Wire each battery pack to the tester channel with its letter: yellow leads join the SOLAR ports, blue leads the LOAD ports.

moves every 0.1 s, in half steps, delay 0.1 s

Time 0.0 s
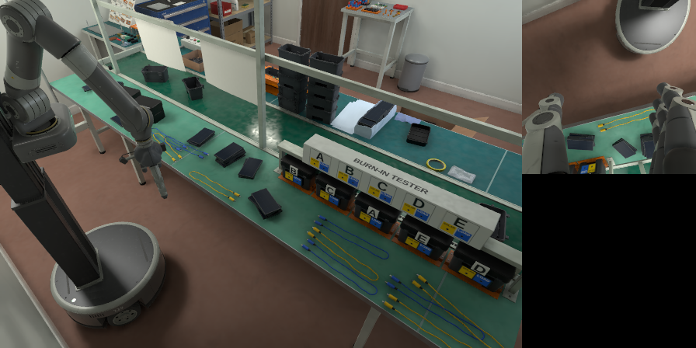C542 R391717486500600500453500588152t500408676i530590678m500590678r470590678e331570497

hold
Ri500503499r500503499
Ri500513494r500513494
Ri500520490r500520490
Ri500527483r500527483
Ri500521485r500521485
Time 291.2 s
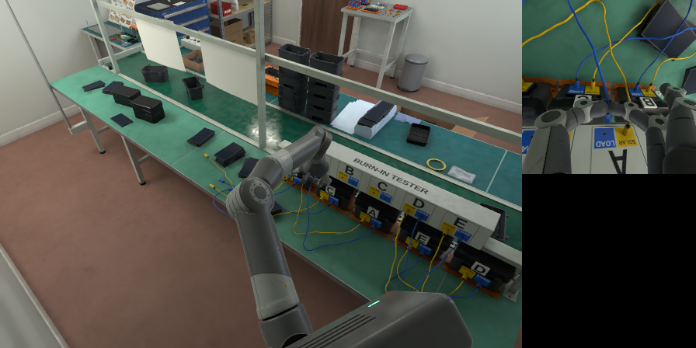C542 R547734496506595530419487557000t500486658i530594676m500507660r470595676e488654395

R500500500502500501500t500504498m500492496
hold
Ri500501500
Rt500505497
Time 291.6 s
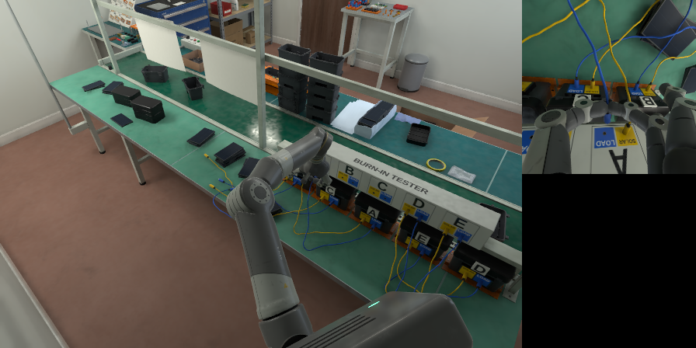C542 R547734496505595530419486557000t500486658i530593677m500507661r470594676e488654395

hold
R501498498
R507496504
R517492515497498503500
R523492523495498505500
R525492523495498505500
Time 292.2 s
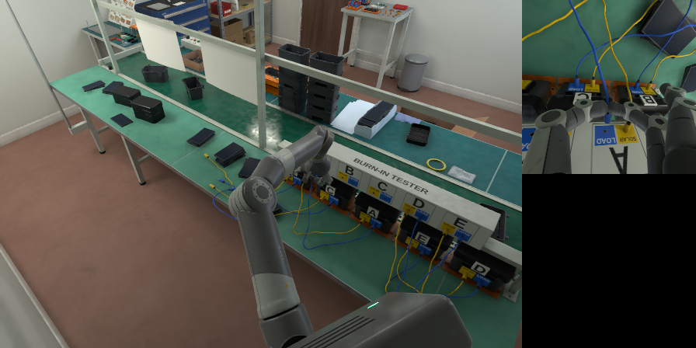C542 R548733498504595530419486556000t500486658i530594677m500507661r470594676e491655396

R518494519495498503500
R512502516
R507508512
R506508510
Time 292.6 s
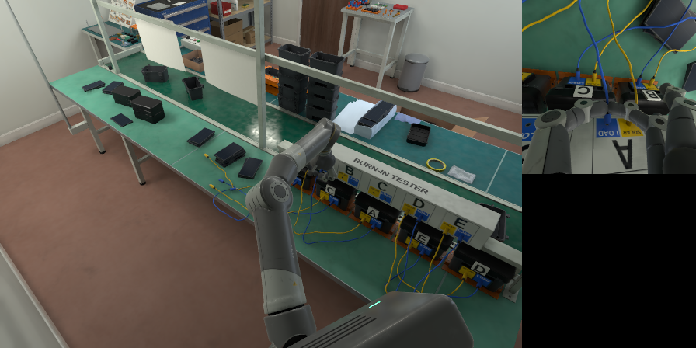C542 R553732502502597526418487556000t500486658i530594677m500507661r470594676e500658400

R504504509502500501500
R504502507
R502498509r500501500
R497496512t500506497m500490494
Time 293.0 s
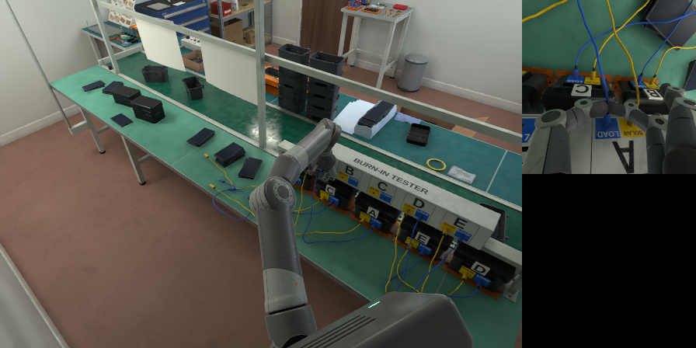C542 R554734504502596527418486556000t500486658i530594677m500507661r470594676e502660401

R499496512t500507496m500489493
R505496512t500508495m500487492
R511496513t500507496i500502499m500489494r500501500
R515498514t500505497i500506497m500493496r500505498
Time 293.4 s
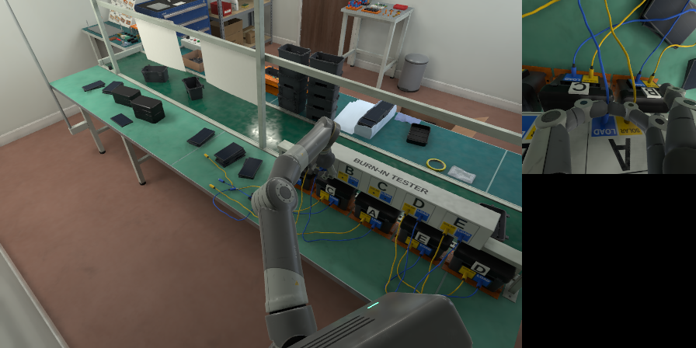C542 R553733506502596526418486556000t500486658i530594677m500507660r470595676e504661401

R515498512t500504498i500511494m500495497r500510495
R517496515i500513493r500512493
Ri500511494m500494497r500511493
hold
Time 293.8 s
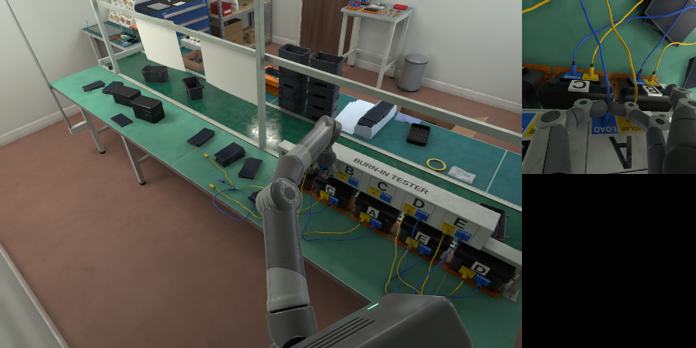C542 R554733507501597526418486556000t500485659i530604671m500507660r470604672e507663402

Rt500506496m500492496r500503498
R515496512
R513496512t500507496i500499501m500491495r500499501
Ri500497501m500490495r500497502
hold
R508496508t500508495i500496502m500489494r500496503
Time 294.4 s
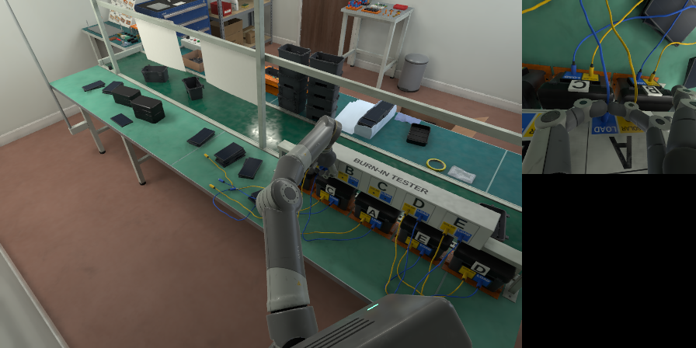C542 R554733507501597526418486556000t500485659i530608669m500507660r470609669e507663402

R502498501t500509495i500497502m500488494r500496503
R499500498t500508495i500499501m500490494r500499501
R499500498t500502497i500508495m500498497r500508495
Rt500496498i500514490m500508499r500515490
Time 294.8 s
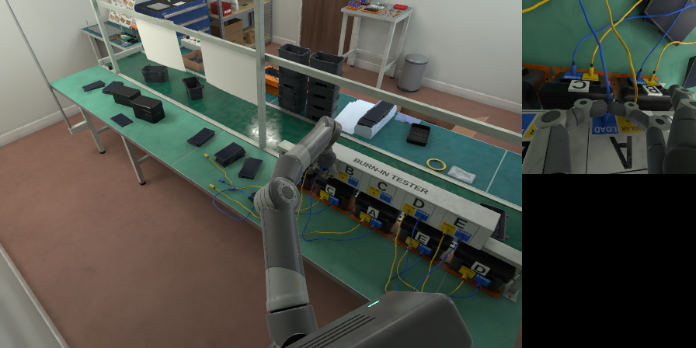C542 R554733507502596527419486556000t500485659i530606671m500507660r470606671e505662402

R498498499t500494499i500515489m500511500r500514489
Rt500494500i500511492m500511501r500511491
Ri500506495m500506501
Ri500503497
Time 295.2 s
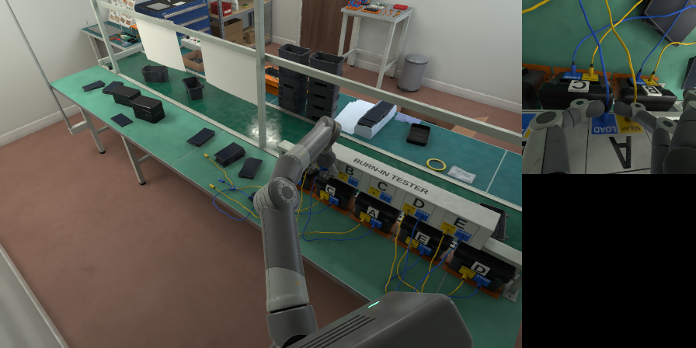C542 R554733507502596527418486556015t500480658i530623659m500518660r470623659e505661402

Rr500501499
R501500498
hold
hold
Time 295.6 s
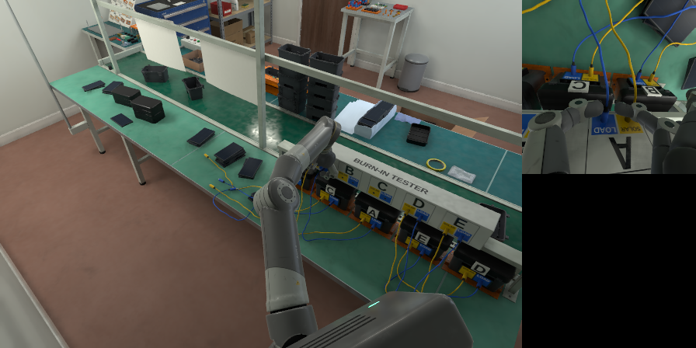C542 R554733506502596527418486556017t500479658i530624657m500519660r470624657e505661402

hold
R489494487t500501500
R476488473
R461474459
R456464447498494499500
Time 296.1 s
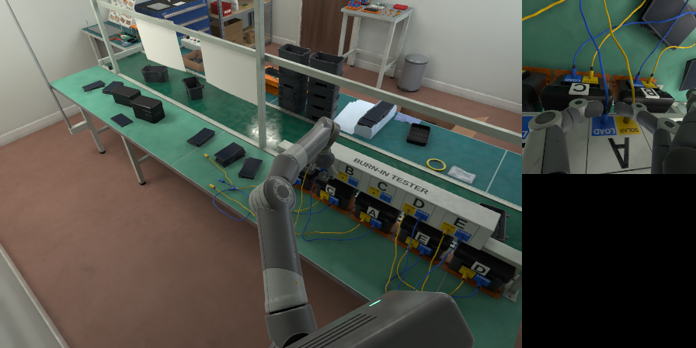C542 R551732504502596527418486556016t500479658i530624657m500519660r470625657e500658400

R456454439499474498500
R458454433497456497500
R462466432497444495500e468448458
R467482437497438495500e474460464
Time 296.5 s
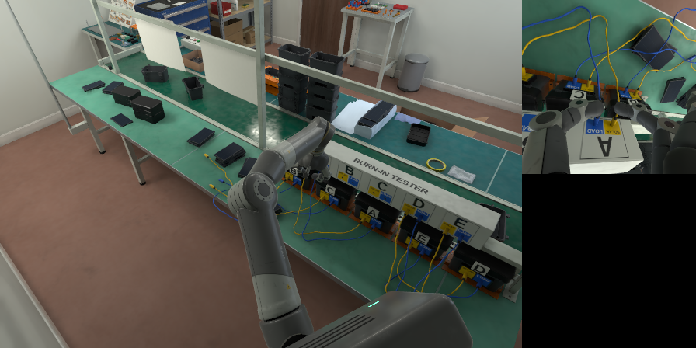C542 R542723491498596527409487540016t500480658i530624657m500519660r470625657e488645390

R468494442497438495500
R470504442499438496500
R468524440499436496500
R468544442499438496500
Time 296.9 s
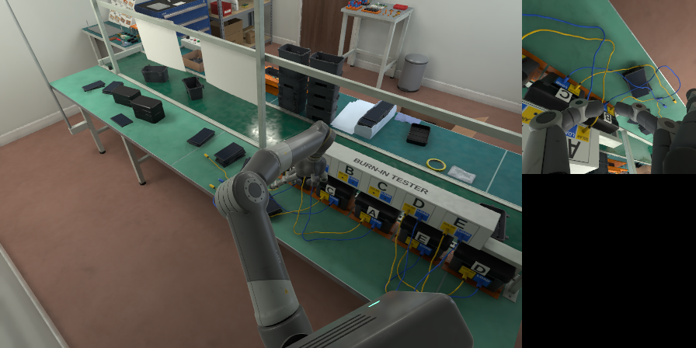C542 R534721477490597524401491493016t500480658i530624657m500519660r470625657e483637382

R471570445499442496500
R473590447501444498500
R475600454501450498500
R479600461501458498500
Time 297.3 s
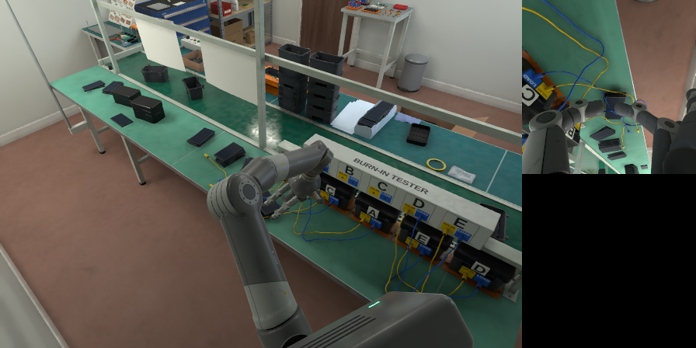C542 R527736464483597518414494450016t500480658i530624657m500519660r470625657e480636380

R482590466501466498500e483534518
R487574472502472499500
R490548483502482499500
R494524490500490500500
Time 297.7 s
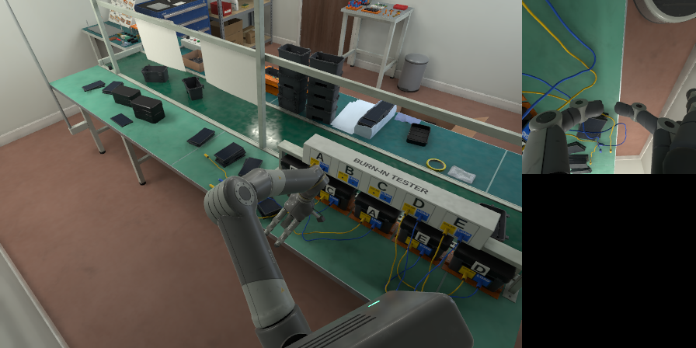C542 R523756456480597514431496427016t500480658i530624657m500519660r470625657e477643384

R497510495
hold
hold
hold
